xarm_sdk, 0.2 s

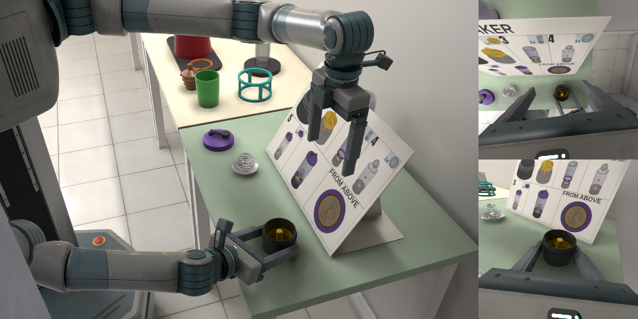R 690 278 19, 7 93 -36, 100 -7 0, 79. L 732 383 235, 0 -1 -100, 92 -39 0, 120. Base. Camera 1112 -312 820, -53 58 -62, 74 67 -1
right.set_servo_cartesian([690.5, 278.3, 18.7, -179.9, -68.7, 85.7])
right.set_gripper_position(524)
left.set_servo_cartesian([732.0, 382.8, 234.5, -179.9, 0.5, 66.8])
left.set_gripper_position(799)
base.move(0.0, 0.0, 0.0)

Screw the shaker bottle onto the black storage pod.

right.set_servo_cartesian([690.6, 277.9, 18.8, -180.1, -68.8, 85.9])
right.set_gripper_position(463)
left.set_servo_cartesian([744.8, 440.6, 273.0, -180.1, -0.1, 65.3])
base.move(0.0, 0.1, 0.0)
